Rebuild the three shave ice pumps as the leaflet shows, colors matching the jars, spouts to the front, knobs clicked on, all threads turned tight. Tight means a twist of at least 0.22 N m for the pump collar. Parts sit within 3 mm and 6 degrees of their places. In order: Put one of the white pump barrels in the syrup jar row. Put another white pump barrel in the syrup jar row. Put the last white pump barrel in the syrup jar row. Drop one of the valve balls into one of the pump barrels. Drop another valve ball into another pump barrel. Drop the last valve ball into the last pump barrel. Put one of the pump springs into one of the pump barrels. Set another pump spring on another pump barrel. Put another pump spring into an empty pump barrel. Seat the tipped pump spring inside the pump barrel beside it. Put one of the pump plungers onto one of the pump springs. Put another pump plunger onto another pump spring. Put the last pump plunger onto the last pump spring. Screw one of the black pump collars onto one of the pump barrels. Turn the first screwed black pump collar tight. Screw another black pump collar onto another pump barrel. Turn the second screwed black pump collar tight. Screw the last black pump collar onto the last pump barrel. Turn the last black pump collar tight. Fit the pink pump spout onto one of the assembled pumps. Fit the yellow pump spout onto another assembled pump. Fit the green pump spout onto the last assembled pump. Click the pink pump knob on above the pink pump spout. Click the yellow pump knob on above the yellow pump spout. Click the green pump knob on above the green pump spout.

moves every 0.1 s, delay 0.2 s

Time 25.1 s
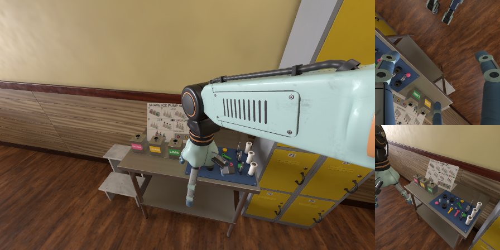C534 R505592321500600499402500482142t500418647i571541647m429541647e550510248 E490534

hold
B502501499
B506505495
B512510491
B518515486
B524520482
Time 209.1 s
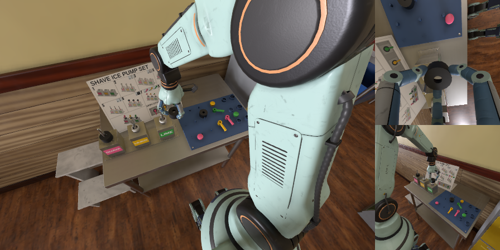C557 R480621351501600500474500404043t500471646i526516646m474515647e524513292 E479557

R450486493500471501500
R450488493499471500500
R450492492499470500500
R451498493500471501500i483489493m519491492
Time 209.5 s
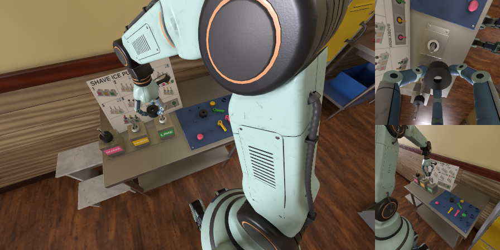C557 R458614347500600500518500402043t500471646i526516646m474515647e516516292 E479557

R462511494500478501500
R474523496500485501500
R487526499500492501500
R497524500
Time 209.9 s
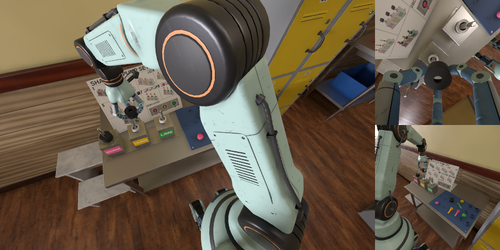C557 R438614344501600500556499417043t500471646i526515646m475515646e504523295 E479557

R501522500
R501521500
R500520500
R500516500
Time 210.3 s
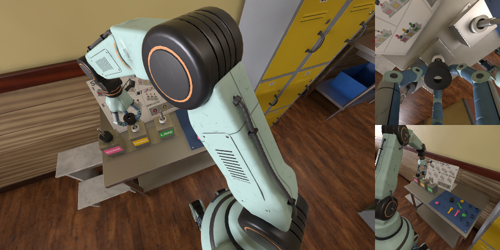C557 R434625343500600500562500422043t500471646i526515646m475515646e499527297 E479557

R500509500
hold
hold
hold
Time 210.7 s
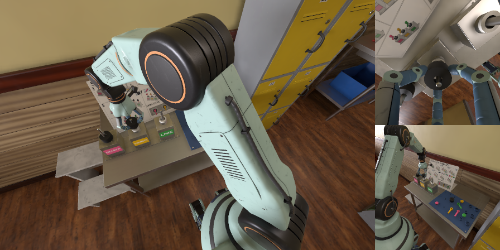C557 R434632343500600500562500421043t500471646i526515646m475515646e498529299 E479557

R500501500
R501504500
R501506500
R500506500
R500505500
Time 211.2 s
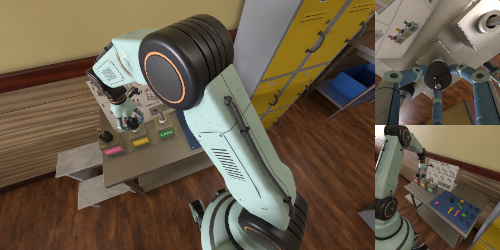C557 R435633343500600500562500421043t500471646i526515646m475515646e498529299 E479557

R500505500
R500505501
R500505501
R500505500
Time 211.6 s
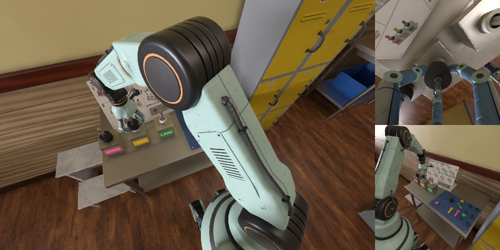C557 R435636343500600500562500421043t500471646i526515646m475515646e497530300 E479557

R500506500
R500506500
R500506500
R500506500
